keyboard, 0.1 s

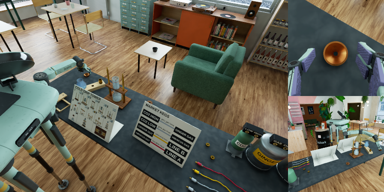R -569 1012 1389, 0 86 51, 100 0 0, 82. Base. Camera 1073, 3 69 72, 100 -5 0

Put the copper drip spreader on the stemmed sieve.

> f3
